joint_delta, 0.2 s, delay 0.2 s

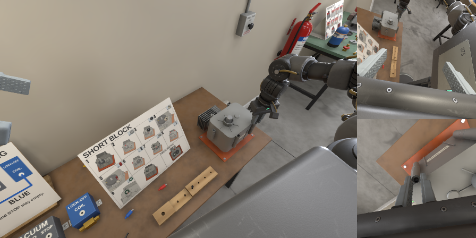R joints 67 74 -90 84 -68 -4 114, 408 -599 170, 0 0 -100, 25 97 0, 17. L joints 96 39 -38 132 -65 34 -46, 332 68 664, -13 -81 -57, -96 -3 26, 110. Torso joints 914. Base. Camera 118 -36 805, 57 -30 -77, -47 -88 0

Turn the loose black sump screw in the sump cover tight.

R470502542499491496963483 B500500500
